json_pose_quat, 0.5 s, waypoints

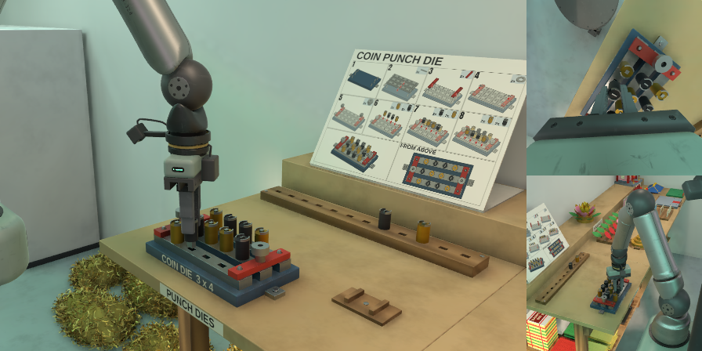R 342 -221 83, 0 0 -100, 80 61 0, 22. Base. Camera -116 -861 405, 67 69 -29, 72 -69 1
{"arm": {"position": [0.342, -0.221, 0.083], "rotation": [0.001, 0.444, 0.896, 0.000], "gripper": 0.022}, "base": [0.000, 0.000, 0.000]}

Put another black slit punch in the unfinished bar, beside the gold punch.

{"arm": {"position": [0.342, -0.221, 0.072], "rotation": [0.002, 0.445, 0.895, 0.000], "gripper": 0.000}}
